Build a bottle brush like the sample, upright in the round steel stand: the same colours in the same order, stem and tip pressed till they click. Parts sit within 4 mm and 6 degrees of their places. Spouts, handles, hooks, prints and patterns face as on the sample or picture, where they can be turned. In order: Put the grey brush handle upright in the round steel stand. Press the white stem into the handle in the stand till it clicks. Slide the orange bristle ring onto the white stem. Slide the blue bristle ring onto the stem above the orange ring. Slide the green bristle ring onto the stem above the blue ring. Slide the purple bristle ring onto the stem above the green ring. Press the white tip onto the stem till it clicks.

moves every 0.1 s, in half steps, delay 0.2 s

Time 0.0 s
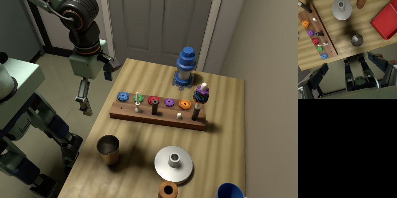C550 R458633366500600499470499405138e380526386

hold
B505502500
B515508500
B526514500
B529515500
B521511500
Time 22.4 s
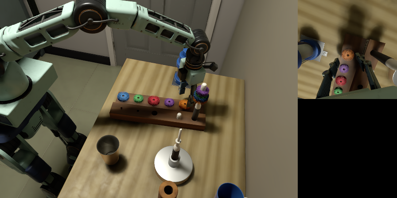C550 R537683407499600500534500406064e456581400

hold
hold
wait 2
R503516500
R503532500501500498500
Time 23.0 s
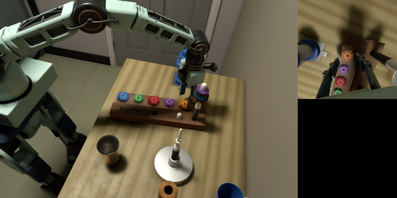C550 R538683407500600500534500406064e456581399

R501540498
R501534498
R500520500
R500508500
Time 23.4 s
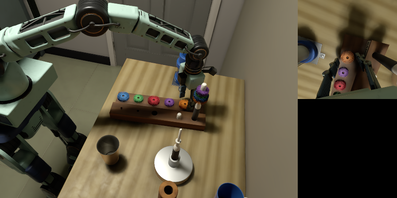C550 R538690407500600500534500406064e457585399

hold
R500500500500500500483
hold
hold
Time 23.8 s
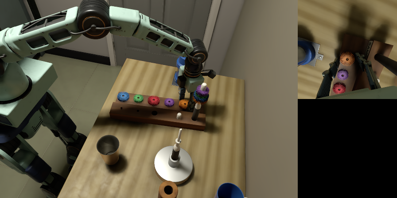C550 R538691407501600500534500406064e458585399

hold
hold
hold
R500500500500500500493
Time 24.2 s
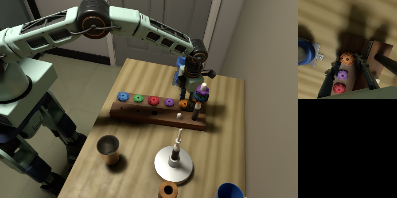C550 R538691407501600500534500406053e458585399

R500500500500500500504
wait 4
R500482500
R497462500
R482438503
R462420502
R451412487
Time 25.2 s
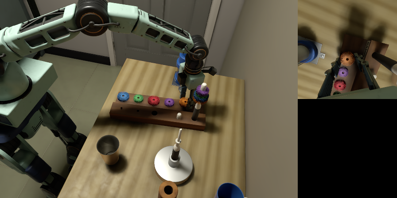C550 R537686407501600500534500406053e457583399

R449416467
R456422447
R465424433
R474428423
